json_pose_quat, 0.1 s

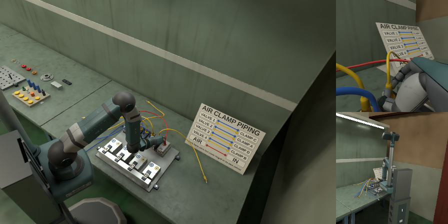R 607 21 75, 62 45 -64, 73 -64 25, 1, tips 24 33 108, 19 54 109, 7 45 63. Base. Camera 44 -645 1156, 48 53 -70, 79 -60 9
{"arm": {"position": [0.607, 0.021, 0.075], "rotation": [0.063, -0.804, -0.420, -0.417], "gripper": 0.001, "thumb": [0.024, 0.033, 0.108], "index": [0.019, 0.054, 0.109], "middle": [0.007, 0.045, 0.063]}, "base": [0.000, 0.000, 0.000]}

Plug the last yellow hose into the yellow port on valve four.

{"arm": {"position": [0.606, 0.021, 0.066], "rotation": [0.063, -0.806, -0.419, -0.412], "gripper": 0.000, "thumb": [0.021, 0.055, 0.092], "index": [0.024, 0.031, 0.091]}}
